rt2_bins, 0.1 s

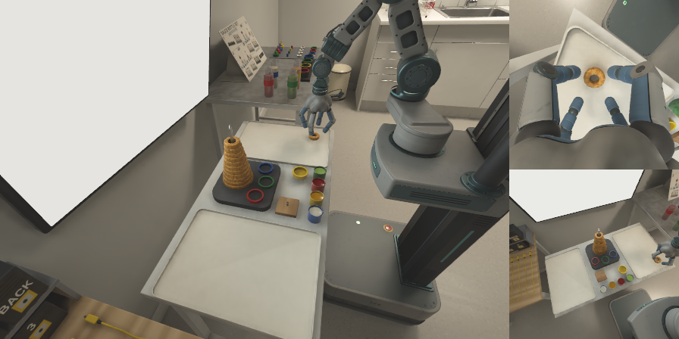R 382 -199 62, 0 0 -100, 24 97 0, 69, tips 0 -44 158, 44 0 157, 0 44 158, -44 0 157. Base. Camera 351 716 632, 25 -69 -67, -96 -29 -6

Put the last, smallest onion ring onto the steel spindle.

0 128 128 124 128 128 128 146 128 128 128 128 128 128 128 128 128 128 128 128 128 128 128
